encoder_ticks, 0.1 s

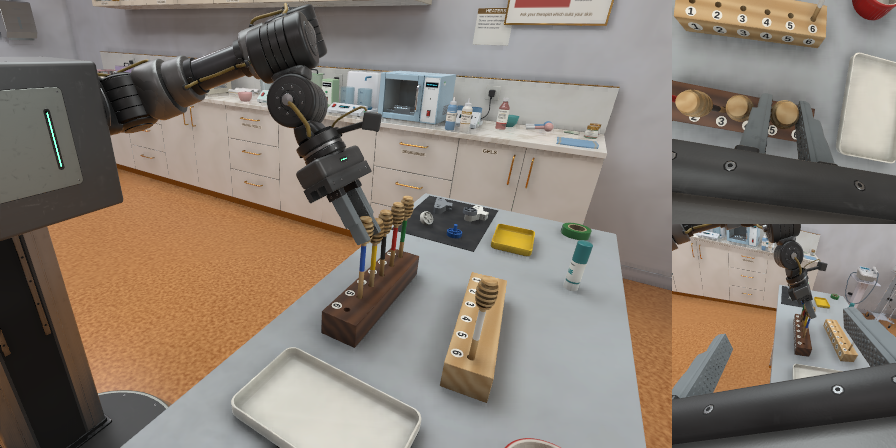R joints 71 47 -31 101 -59 39 -126, 524 -172 1198, 1 99 -12, 92 4 40, 110. L joints 115 32 -107 101 -69 -13 -23, 656 225 1019, 59 -1 -81, -2 -100 0, 24. Torso joints 654. Camera 876 -243 1265, -46 79 -42, 86 51 3
2855,2588,1694,3197,1379,2495,619,110,3359,2407,831,3201,1265,1898,1791,24,654

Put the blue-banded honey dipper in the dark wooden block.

2855,2588,1694,3197,1379,2495,619,110,3352,2408,829,3203,1270,1890,1791,0,654
